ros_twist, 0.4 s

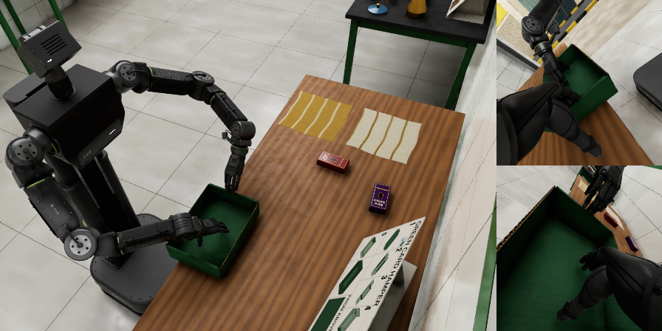R 522 11 835, 0 -2 -100, 28 96 -2, 81, tips 13 -10 103, 18 90 104, 4 81 107, -10 90 102, -24 88 85. L 482 231 888, 0 3 -100, -11 99 2, 81, tips 12 11 103, 18 -87 105, 4 -89 107, -11 -90 102, -24 -88 86. Base. Camera 1102 -529 2075, -38 54 -75, 85 52 -7

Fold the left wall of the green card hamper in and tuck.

right_twist: {linear: {x: 0.008, y: -0.049, z: 0.122}, angular: {x: 0.03, y: 0.00, z: 0.19}}
right_gripper: {position: 0.081}
right_thumb: {thumb_x: 0.000, thumb_y: 0.000, thumb_z: 0.000}
right_index: {index_x: 0.000, index_y: 0.000, index_z: 0.000}
right_middle: {middle_x: -0.003, middle_y: 0.014, middle_z: -0.004}
right_ring: {ring_x: 0.000, ring_y: 0.000, ring_z: 0.000}
right_little: {little_x: 0.000, little_y: 0.000, little_z: 0.000}
left_twist: {linear: {x: 0.021, y: -0.041, z: 0.013}, angular: {x: -0.04, y: -0.01, z: 0.07}}
left_gripper: {position: 0.081}
left_thumb: {thumb_x: 0.000, thumb_y: 0.000, thumb_z: 0.000}
left_index: {index_x: -0.002, index_y: 0.003, index_z: 0.002}
left_middle: {middle_x: -0.001, middle_y: -0.004, middle_z: -0.005}
left_ring: {ring_x: 0.000, ring_y: 0.000, ring_z: 0.000}
left_little: {little_x: 0.000, little_y: 0.000, little_z: 0.000}
cmd_vel: {linear: {x: 0.000, y: 0.000}, angular: {z: 0.000}}
